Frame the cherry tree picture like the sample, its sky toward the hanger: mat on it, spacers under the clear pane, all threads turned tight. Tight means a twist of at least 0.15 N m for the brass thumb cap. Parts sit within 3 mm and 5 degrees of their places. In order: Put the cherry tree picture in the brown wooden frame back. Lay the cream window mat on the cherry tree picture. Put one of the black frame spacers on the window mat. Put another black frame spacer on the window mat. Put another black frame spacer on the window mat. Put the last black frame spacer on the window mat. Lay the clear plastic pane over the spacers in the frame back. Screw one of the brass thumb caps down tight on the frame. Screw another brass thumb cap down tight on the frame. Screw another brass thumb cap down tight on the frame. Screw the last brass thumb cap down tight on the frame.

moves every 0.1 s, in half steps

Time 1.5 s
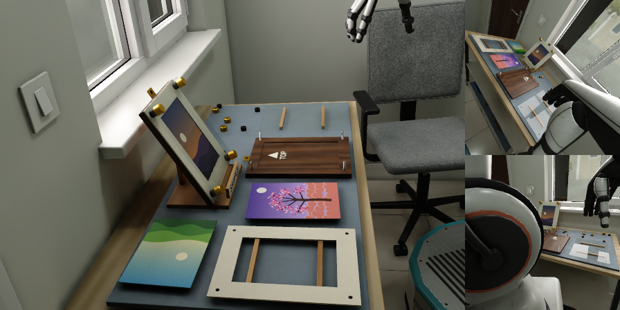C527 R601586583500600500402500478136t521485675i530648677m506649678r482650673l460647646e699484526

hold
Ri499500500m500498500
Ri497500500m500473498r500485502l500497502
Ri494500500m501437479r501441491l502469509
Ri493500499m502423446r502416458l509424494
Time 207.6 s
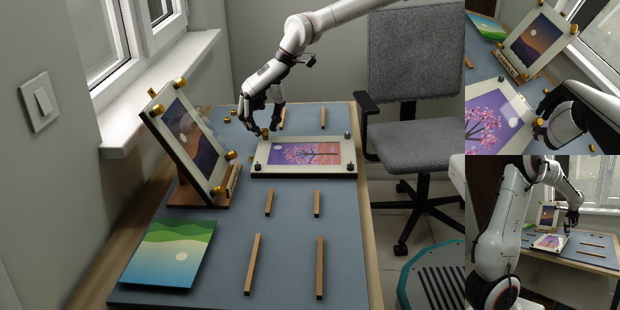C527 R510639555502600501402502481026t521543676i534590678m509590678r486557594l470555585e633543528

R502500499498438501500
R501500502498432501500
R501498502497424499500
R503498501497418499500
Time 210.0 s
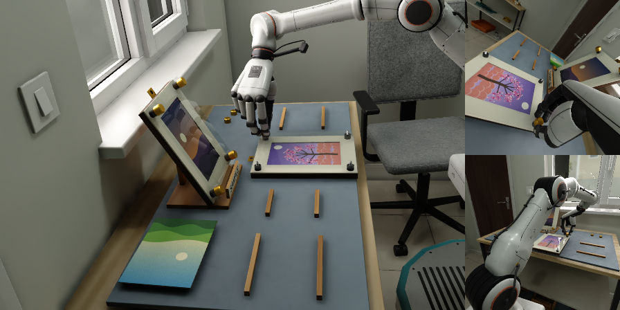C527 R509640555503600501449502414014t520547676i534582678m509582677r486558583l470558575e611562542

R504498499501584504500t503512497r500501497l500501497
R504498499501584504500r499501497
R504498499501580504500r499502498l500501498
R504498499501572504500
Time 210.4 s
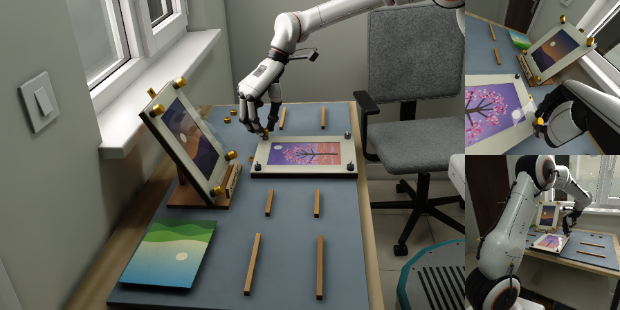C527 R510640555503600500409503459013t520548676i534582678m509582677r486559580l469559573e625548534

R504498499503566503500
R504498499503560503500r500502499
R503498497503554501500
R503498497503550501500
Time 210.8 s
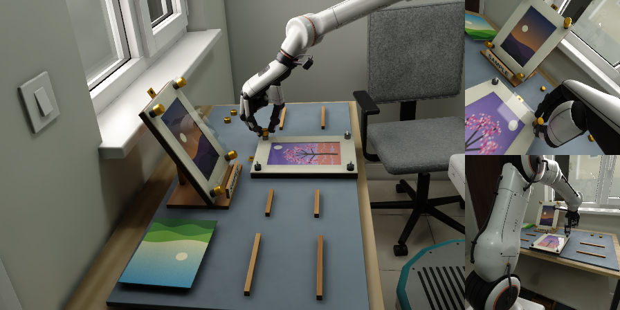C527 R510640555502600499400502502013t520548676i534583678m509583678r486561579l469559572e634543527

R501498497503546501500
R501498497502544499500
R501498497502542499500
R501498497502542499500
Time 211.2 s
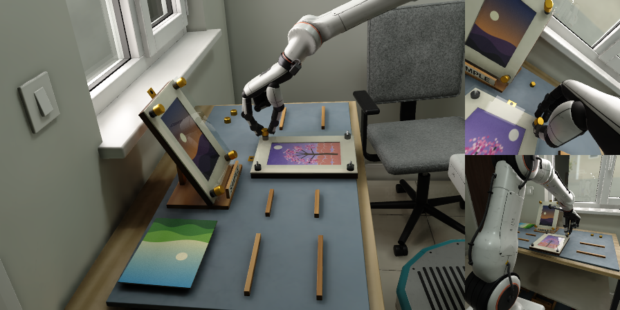C527 R510640555502600498406502534013t520548676i534583678m509583678r486561579l469559572e636541523

R503498497502544499500
R501498497502548499500t504511497
R501498497502554499500
R501498497502560499500
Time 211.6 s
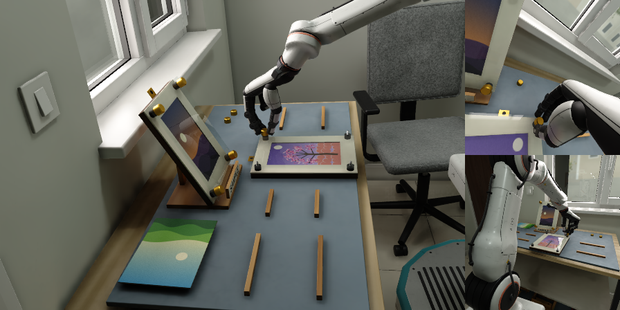C527 R510640555501600498426502567013t521548676i534583678m509583678r486561579l469559572e634542521

R501498497502568499500
R501498497502580499500
R499498498501588497500
R499498498501590497500
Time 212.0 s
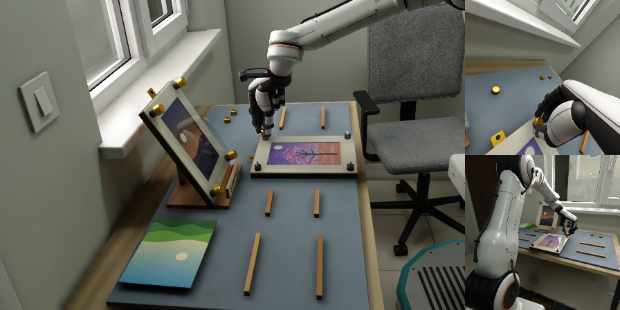C527 R510640555499600497478502597014t521548676i534583678m509583678r486561579l469559572e624546518

R499498498501590497500
R499498498501586497500
R499498498501580496500
R499498498499572496500
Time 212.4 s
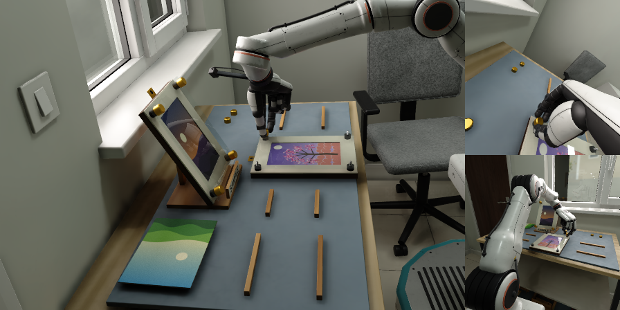C527 R509640555499600499539502592014t521548676i534583678m509583678r486561579l469559572e607560517

R500498500499566498500
R500498500499558498500
R500500500499546498500
R502500499498524501500
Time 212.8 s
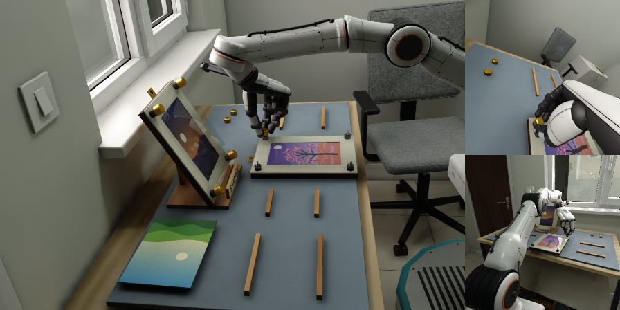C527 R509640555499600499571501570013t521548676i534583678m509583678r486561579l469559572e594576520

R502498499
hold
Rt503509498m499496499
Rt502505499i499496499m500498500
Rt500501500i500499500m500499500
Rt500499500i500501500m501501500
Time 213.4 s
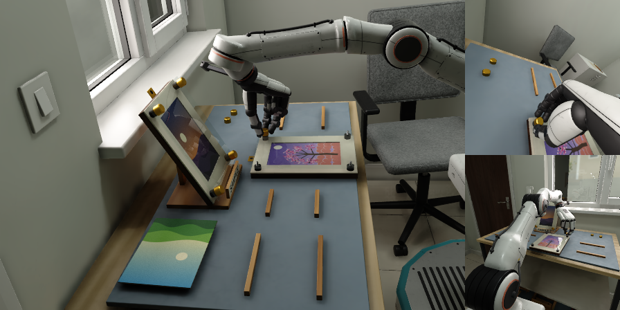C527 R509640555499600499572502570016t521547677i534584679m509584678r486561579l469559572e593577520

Rt500499500i500501500m500502500
Rt500498499i500502499m500502499
Rt500497500i500503500m500503500
Rt500496500i499506500m500506500r500499502l500499502
Rt500498500m500505500r500497509l501497508
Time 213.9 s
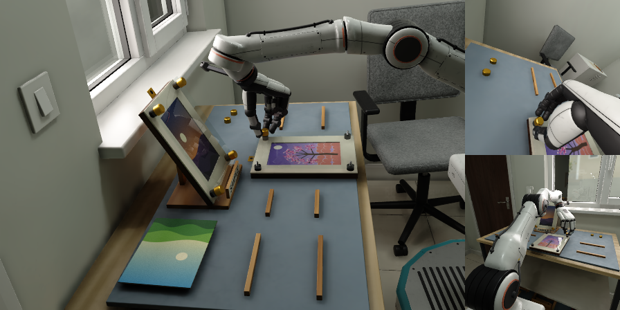C527 R509640555499600499572502570025t521543676i534589679m509589678r486560581l469559573e593577520

Ri500502500m500503500r500499507l500499506
Rr500499504l501499503
R503498501500490500500r500497505l501498504
R503496501500468500500r500497505l502498505
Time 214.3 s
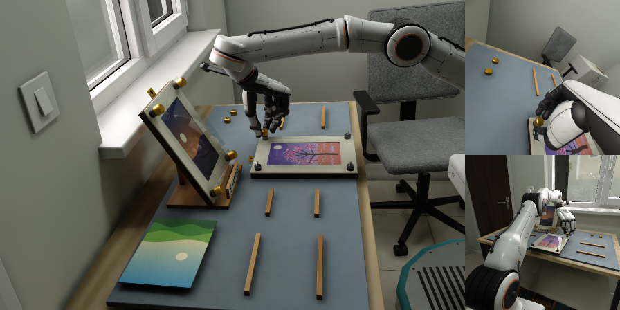C527 R509640555499600499567502574026t521543676i534590678m509591678r486557589l469555580e594576520

R502494499500450500500l501498504
R502494499500440500500r500500502l500500502
R502496499501430502500r500501502l500501502
R504496499501424502500
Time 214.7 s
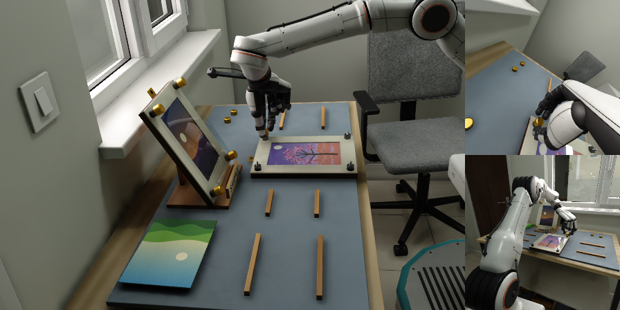C527 R509640555501600498525502597026t521543676i534590678m509591678r486557593l470555584e606561517

R504496499501420502500
R502496499501418504500
R502496499501414504500
R504496499499408503500
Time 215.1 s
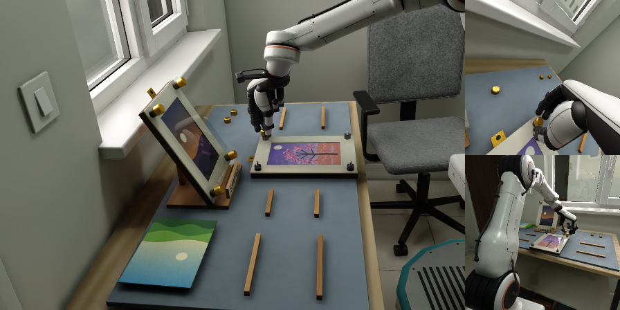C527 R509640555502600498463502593026t521543676i534590678m509591678r486557593l470556585e623547517

R504496501499412503500
R503496503499424504500
R503496501499434504500
R503498501499440503500
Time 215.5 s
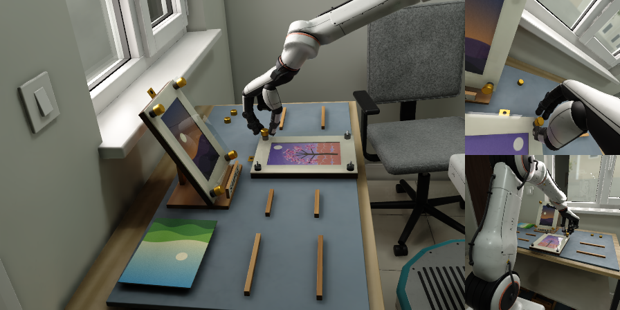C527 R510640555503600499419503558026t521543676i534590678m509591678r486557593l470556585e634542520

R503496503499450503500
R501496504499454503500
R501496502499454503500
R503498501499456503500
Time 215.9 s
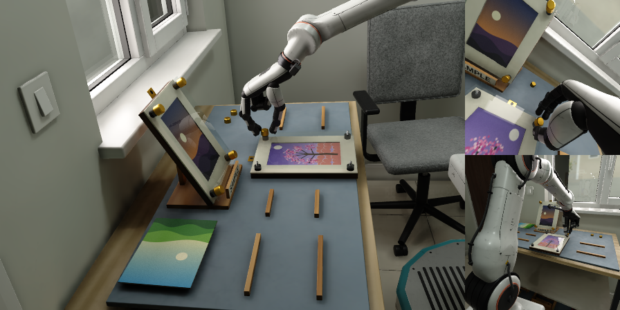C527 R510639555503600500404503526026t521543676i534590678m509591678r486557593l470556585e636541523

R503498503499456503500
R501496502499456503500
R501496502498454501500
R501498502498450501500
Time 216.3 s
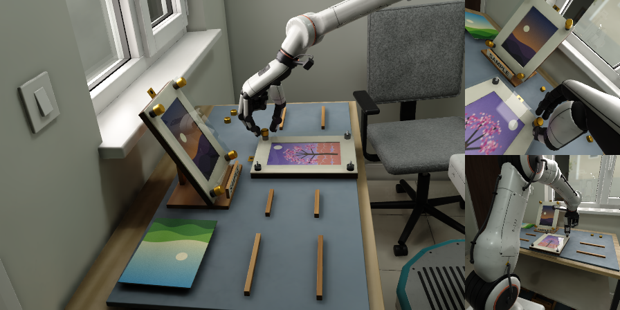C527 R510639555502600501400502492026t521543676i534590678m509591678r486557593l470556585e634543527

R501498502498446501500
R503500501498442501500
R503498501498434501500
R500498500497424499500
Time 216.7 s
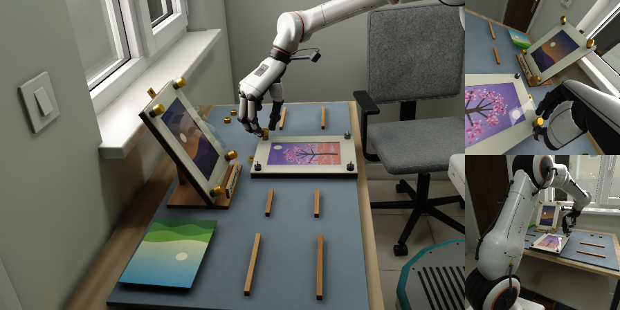C527 R510639555501600502415502447026t521543676i534590678m509591678r486557593l470556585e627547533

R501498502497418499500
R501500502497418499500
R503500501497418499500
R502502499499422496500
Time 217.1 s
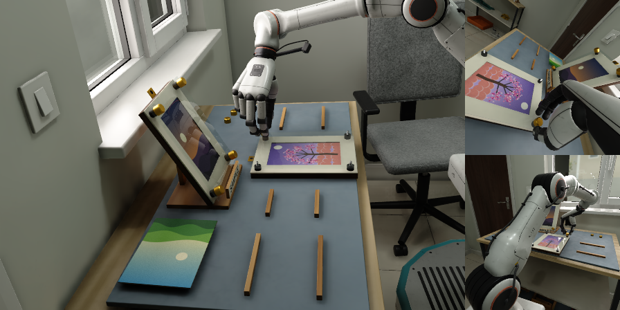C527 R510639555499600502461502408026t521543676i534590678m509591678r486557593l470556585e613560541

R500504500499428496500
R500504500499436496500i500497500m500498500
R502504499499458496500t500503501i500493500m500495500
Rm500495500
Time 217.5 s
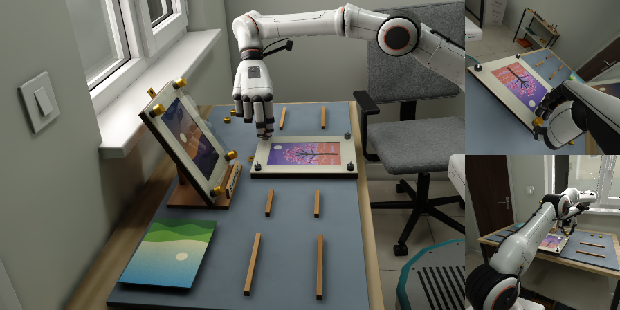C527 R509640556499600502499502400021t521544677i534586679m509587678r486557593l470556585e600577545

R504500499499498498500t500504500i500493499m500495500
Rt500506500i500498499m500495500
Rt500501500m500495500
R502498499t501503499i499497499m500499499
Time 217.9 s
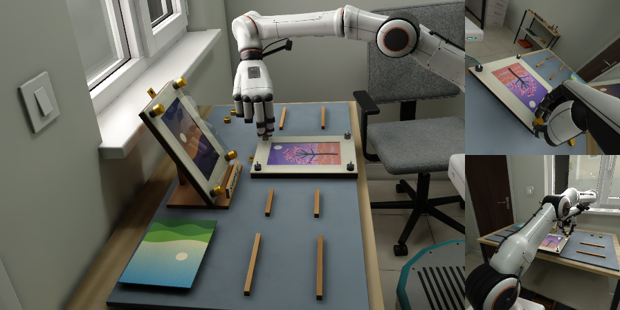C527 R509640555500600502499502400016t521546677i534584678m509584679r486557593l470556585e599578545

Rt501507498i499494499m500497498r500500498l500500498
R502500499500502500500t501510497i499494499r500500496l501500496
R502498499500520500500r500500496l501501496
R503498501500546500500t501510497i499494498m499496498r500500496l501501496
R503498501500560500500t502511497m499495498r500500496l501501496
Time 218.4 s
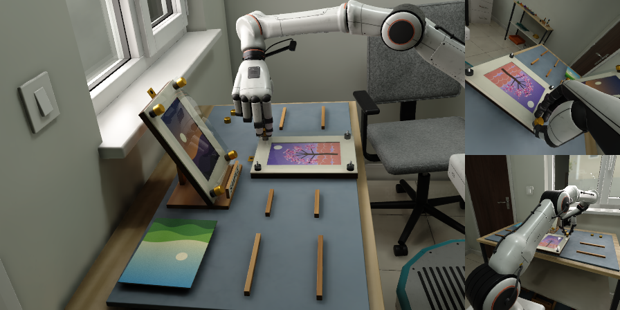C527 R509640555501600502482502402014t520548676i534582678m509584678r486557589l470557580e603572544

R502498499501570502500t503511497i498493498m499494498r500501496
R502498499501578504500t503513497i498493498r500501496l500501497
R504498499501582504500r500501496l500501497
R502498499501584504500m500495498r499501496l500501497
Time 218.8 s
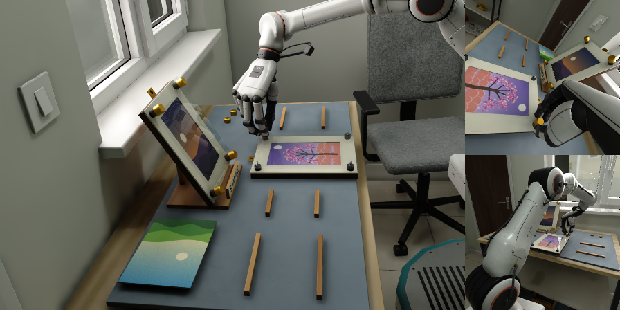C527 R510640555503600501432503427013t520548677i534582678m508583678r486558584l470558576e618555538

R502498499501580504500r499501497l500501497
R504498499501574504500
R504498499503566503500r500502498l500501498
R502498499503560503500
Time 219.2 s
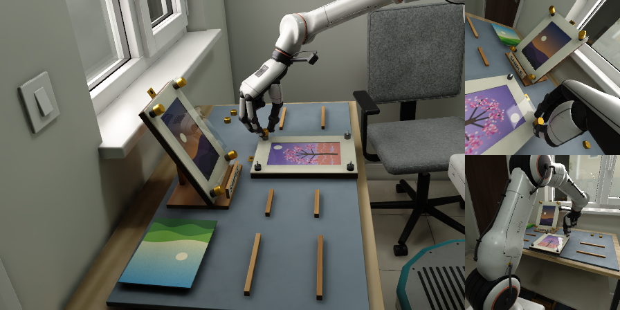C527 R510640555503600499403502474013t520548677i534582679m508583678r486559581l469559573e630545530

R502498499503554501500
R502498499503550501500t503513496r499502499
R502498499503546501500
R502498499502544499500
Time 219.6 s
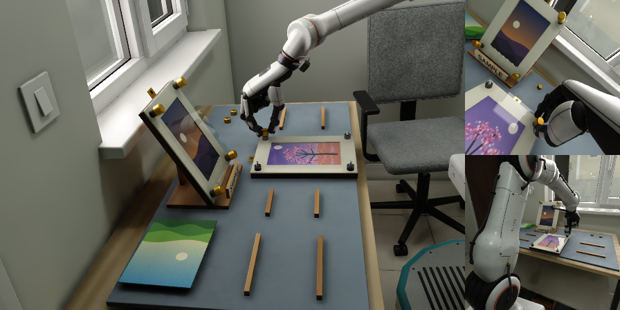C527 R510640555502600499401502513013t520548677i534582679m509583678r485561579l469560572e635542525

R502498499502544499500
R501498497502544499500
R501498497502544499500
R502498499502546499500
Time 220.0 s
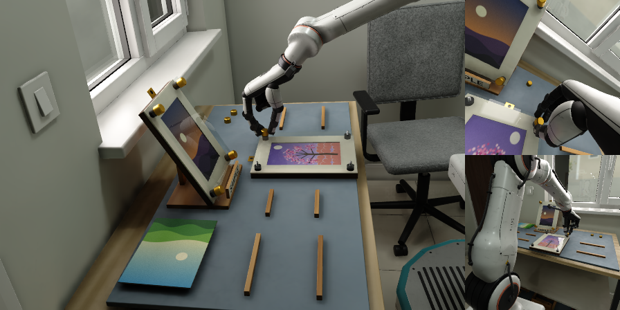C527 R510640555502600498411502545013t520548677i534582679m508583678r485561579l469560572e636541522

R502498499502552499500
R502498499502558499500
R502498499501566497500
R502498499501578497500
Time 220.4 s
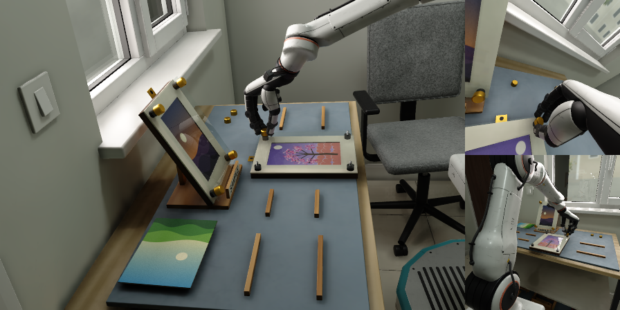C527 R510640555501600498438502578013t520548677i534582679m508583678r485561579l469560572e632543519

R502498499501588497500
R502498499501590497500
R500498500499592498500
R500498500499586498500
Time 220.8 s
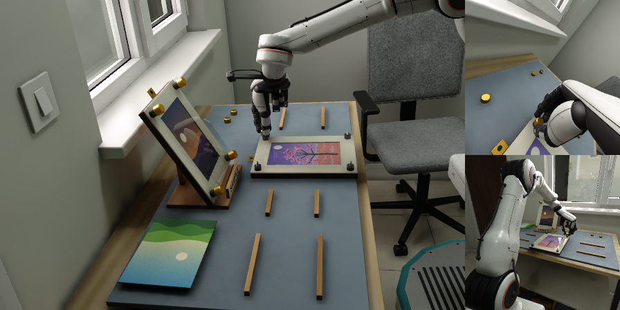C527 R509640555499600498500502600013t520548677i534582678m508583678r485561579l469560572e616552517

R502498499499580496500
R501498497497574497500
R502498499497568497500
R502498499497560499500
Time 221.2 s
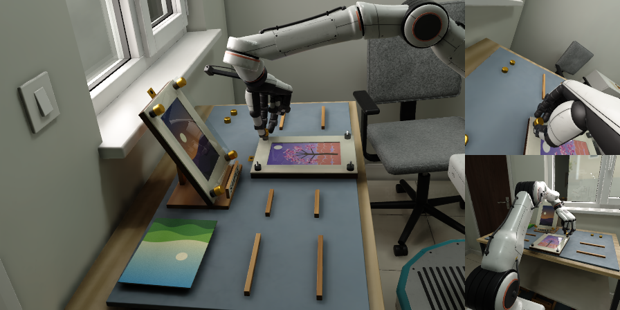C527 R509640555498600499554501584013t520548677i534582678m508583678r485561579l469560572e600567518

R501500497497550499500
R501500497497528499500
Rt504513496i498492497
hold
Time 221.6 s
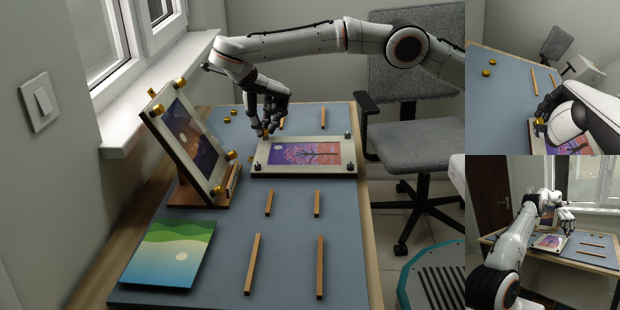C527 R509640555498600500572501570013t520548676i534582678m508583678r485561579l469560572e593577520

hold
hold
Rt503509498i498493498m500496498
Rt501504499i499497499m500498499
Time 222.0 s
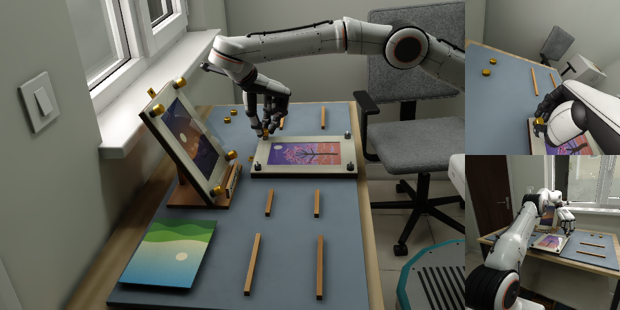C527 R509640555499600499572501570013t521548676i534582678m508583678r485561579l469560572e593577520

Rt499500500i500501500m500501500
Rt500499500
Rt500498500i500501500m500502500
Rt500498500i500501500m500502500
Rt500496500i500503500m500504500
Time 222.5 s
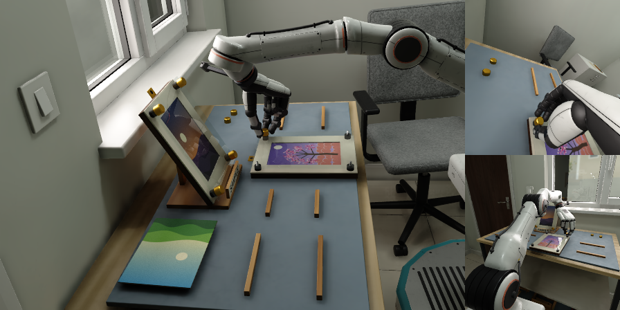C527 R509640555499600499572502570019t520546677i535585679m508586678r485561579l469560572e593577520

Ri499507499m500506500r501497504l501497504
Rt501498500m500504500r501495506l500498504
Ri499503499r500499507l501497508
Rr500499505l501499505
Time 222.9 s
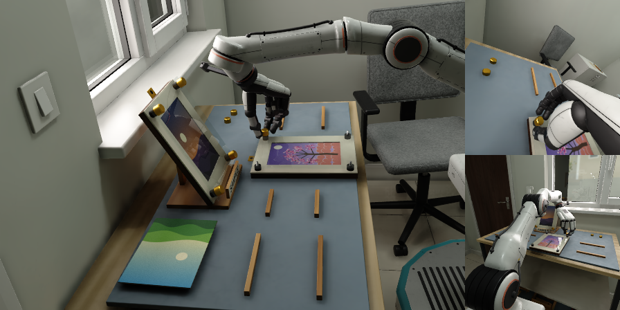C527 R509640555499600499572502570027t521543677i533591678m509590678r486558586l469556579e593577520

R503496501500484500500i500499500
R503494501500460500500r500500503l500500502
R502494499500446500500r500500503l500500502
R502494499501436502500r500500503l500500502
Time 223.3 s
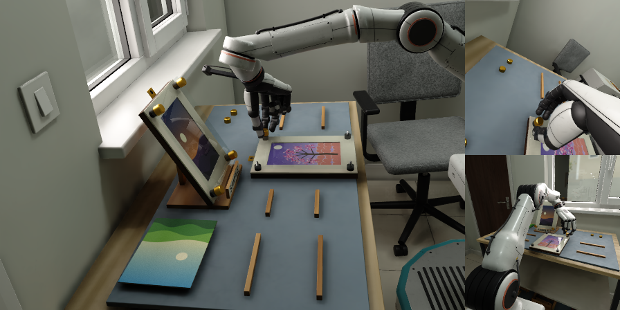C527 R509640555500600498548501588026t521543677i534591678m508590678r486557590l469556582e600568518

R502496499501428502500r500500503l501500503
R504496499501422502500r500500503
R502496499501416502500
R502496499499412503500
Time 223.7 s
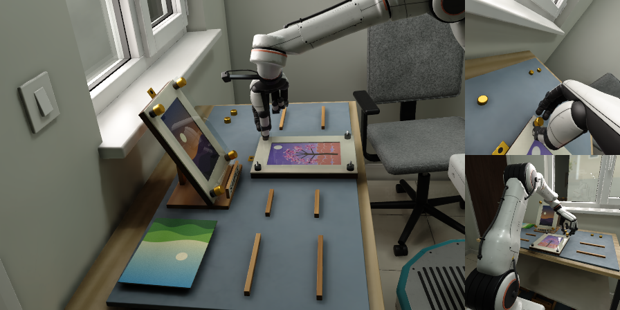C527 R509640555502600498489502599026t521543677i534591678m508590678r486557593l470556584e616552517

R504496499499410503500
R504496501501408504500
R503494501499418504500
R503496501499428504500
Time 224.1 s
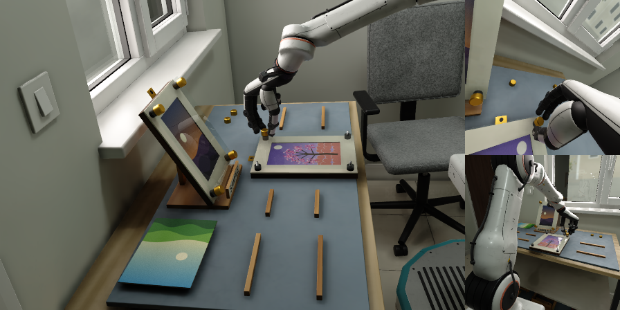C527 R510640555503600499432503573026t521543677i534591678m508590678r486557594l470556584e631543519

R503496501499436504500
R503496501499444503500
R501496502499452503500
R503498501499456503500
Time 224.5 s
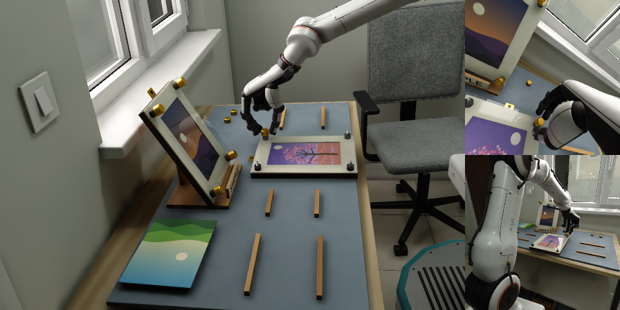C527 R510640555503600500408503539026t521543677i534591678m508590678r486557594l470556584e635541522

R503496503499456503500
R503496503499456503500
R501498502498456501500
R501498502498456501500
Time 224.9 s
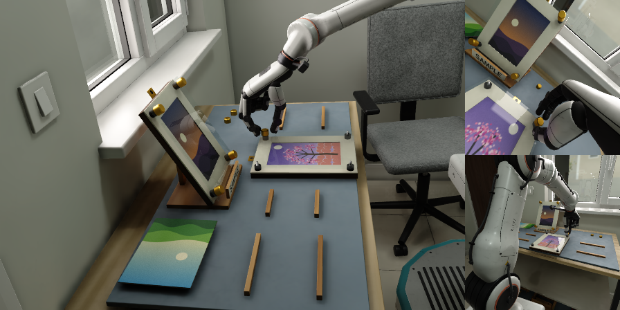C527 R510640555503600501400503507026t521543677i534591678m508590678r486557594l470556584e635542525

R501496502499452503500
R501496502499450503500
R501498502498446501500
R500500500497438499500
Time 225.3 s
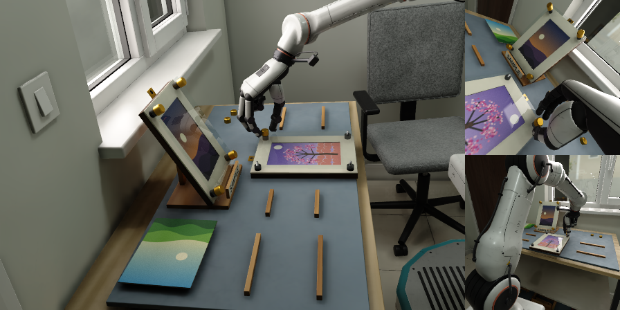C527 R510640555502600502405502468026t521543677i534591678m508590678r486557594l470556584e631545530

R501498502497432499500
R501498502498422501500
R503498501498418501500
R502500499497418499500
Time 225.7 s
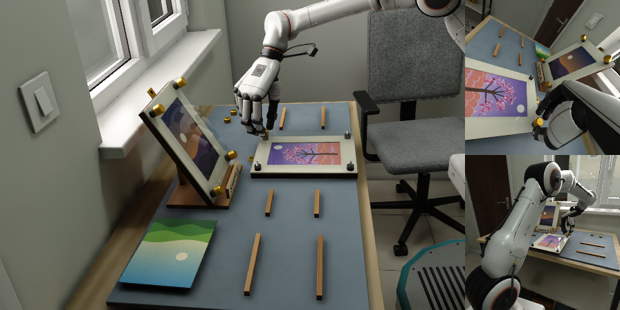C527 R510639555500600503439502421026t521543677i534591678m509590678r486557594l470556584e619554538

R501500502497420497500
R501502502499426496500
R500504500499432496500
R501504497499442496500t500503500i500497500m500497500
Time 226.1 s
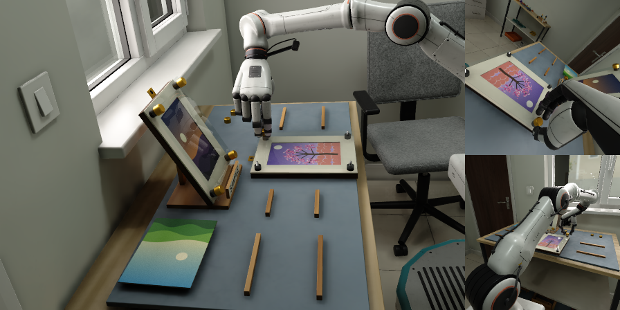C527 R509640556499600502488502401026t521543677i534590678m508590678r486557594l470556584e604571544

R501502497499466498500t500505500i500496500m500495500
R501500497499488498500t500505500i500496500
Rt500505500i500496500m500495500
Rt500499500i500496500m500495500
